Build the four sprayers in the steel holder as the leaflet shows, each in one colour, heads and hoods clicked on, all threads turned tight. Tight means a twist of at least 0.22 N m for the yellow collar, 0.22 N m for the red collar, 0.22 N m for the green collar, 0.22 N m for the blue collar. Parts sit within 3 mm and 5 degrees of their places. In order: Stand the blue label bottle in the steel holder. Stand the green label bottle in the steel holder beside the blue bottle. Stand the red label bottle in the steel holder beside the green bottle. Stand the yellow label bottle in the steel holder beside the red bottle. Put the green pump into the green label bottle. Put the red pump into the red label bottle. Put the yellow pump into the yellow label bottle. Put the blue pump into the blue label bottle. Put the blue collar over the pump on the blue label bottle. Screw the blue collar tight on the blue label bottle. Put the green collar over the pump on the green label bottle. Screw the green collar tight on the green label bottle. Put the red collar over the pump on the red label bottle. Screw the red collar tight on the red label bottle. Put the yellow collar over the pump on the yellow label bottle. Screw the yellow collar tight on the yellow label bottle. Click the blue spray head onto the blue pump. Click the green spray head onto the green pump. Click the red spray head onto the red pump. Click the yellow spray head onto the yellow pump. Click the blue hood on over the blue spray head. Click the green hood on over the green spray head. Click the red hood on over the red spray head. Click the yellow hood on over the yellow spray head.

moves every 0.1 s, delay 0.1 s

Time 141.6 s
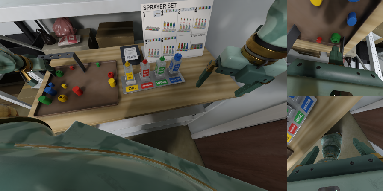C560 R561565293500600500595500469110e621512252 L368597348490579561401500484000e366518252 E518560

L499512508500499500500
L498515509
L498512507
L499508505
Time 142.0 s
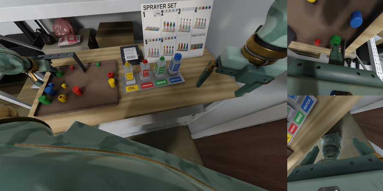C560 R561565293500600500595500469110e621512251 L368603351490579561401500483000e365521257 E518560

L500505502
L500504501
hold
L500504500499500500500
